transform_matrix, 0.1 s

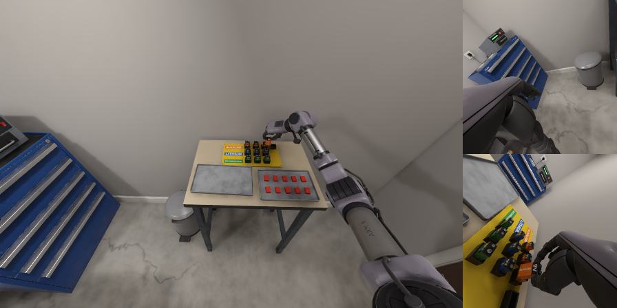R 592 -651 108, 34 -26 -90, 80 59 14, 9, tips 14 31 124, 22 65 125, 5 45 63, -12 42 56, -28 40 51. L 414 301 -9, 0 0 -100, -100 0 0, 96, tips 15 12 123, 26 -105 124, 5 -106 125, -16 -106 122, -40 -102 103. Base. Head -41 45. Camera 221 -54 655, 53 -47 -70, -66 -75 0
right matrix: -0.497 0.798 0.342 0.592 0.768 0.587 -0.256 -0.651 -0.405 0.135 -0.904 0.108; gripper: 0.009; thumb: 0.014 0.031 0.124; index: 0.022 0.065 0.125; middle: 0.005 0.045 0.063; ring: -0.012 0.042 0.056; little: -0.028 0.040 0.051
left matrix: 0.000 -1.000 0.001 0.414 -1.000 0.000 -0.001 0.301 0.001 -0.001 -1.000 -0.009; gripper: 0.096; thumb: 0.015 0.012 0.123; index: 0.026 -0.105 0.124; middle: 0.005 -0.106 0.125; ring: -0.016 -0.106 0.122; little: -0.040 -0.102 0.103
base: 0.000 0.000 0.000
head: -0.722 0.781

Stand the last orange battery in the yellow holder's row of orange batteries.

right matrix: -0.492 0.804 0.333 0.588 0.774 0.580 -0.254 -0.693 -0.397 0.133 -0.908 0.097; gripper: 0.000; thumb: 0.018 0.053 0.117; index: 0.020 0.043 0.116; little: -0.027 0.040 0.051
left matrix: 0.000 -1.000 0.000 0.414 -1.000 0.000 -0.001 0.302 0.001 0.000 -1.000 -0.009
